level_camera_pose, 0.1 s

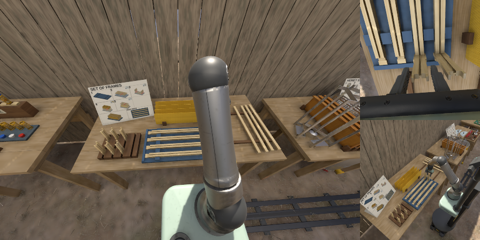R 225 644 476, 0 100 0, -6 0 100, 41. Base. Camera 761, 0 77 64, 100 0 0
R556661369500600500494500600041 B500500500

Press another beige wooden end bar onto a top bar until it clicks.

R555652369500600500493500600041
